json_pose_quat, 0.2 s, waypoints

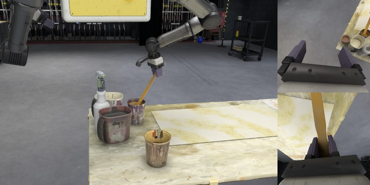R 307 -361 281, 5 -26 -97, 98 18 0, 26. L 550 207 565, 40 -77 -50, -90 -24 -36, 94. Base. Camera -917 187 665, 88 -31 -35, -33 -94 2
{"right": {"position": [0.307, -0.361, 0.281], "rotation": [0.101, 0.634, 0.762, -0.085], "gripper": 0.026}, "left": {"position": [0.550, 0.207, 0.565], "rotation": [0.162, 0.630, -0.596, 0.471], "gripper": 0.094}, "base": [0.000, 0.000, 0.000]}

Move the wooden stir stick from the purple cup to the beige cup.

{"right": {"position": [0.309, -0.374, 0.321], "gripper": 0.000}}
